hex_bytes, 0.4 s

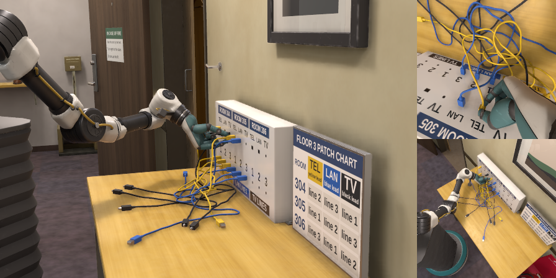R 41 333 1714, 97 0 -24, 0 100 -1, 0, tips 17 35 124, 16 56 125, 7 44 64, -10 41 57, -21 41 52. Base. Camera 496, 0 19 98, 100 2 0

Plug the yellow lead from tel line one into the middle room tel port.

83483D7A67EA8087EDFFF7D46518C57A29D18E68017F985B8027EE8388057F28338047FC800
